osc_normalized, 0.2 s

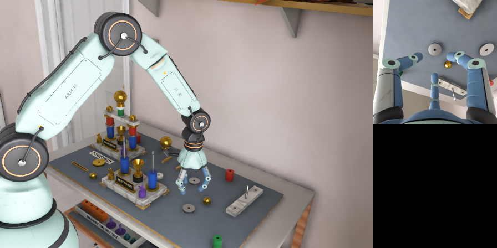R 409 -216 114, 0 1 -100, 100 -1 0, 56, tips 0 -36 146, 31 18 146, -31 18 147. Base. Camera -351 -727 754, 74 53 -41, 60 -80 6

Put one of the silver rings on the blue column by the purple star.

[0.007, -0.015, -0.220, 0.000, 0.000, 0.000, 0.21, 0.000, 0.000, 0.000, 0.000, 0.000, 0.000, 0.000, 0.000, 0.000, 0.000, 0.000, 0.000]
